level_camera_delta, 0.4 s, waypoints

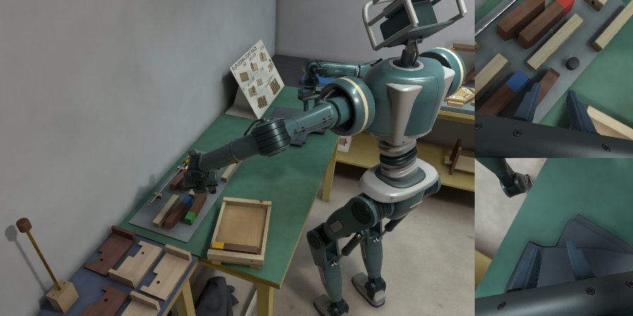R 303 848 1429, 7 98 -18, -93 0 -37, 40. L -156 897 996, -4 89 46, 99 -1 11, 41. Base. Camera 989, -2 60 80, 100 3 0

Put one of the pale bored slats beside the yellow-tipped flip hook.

R500500500 L472499579519551499500 B500500500
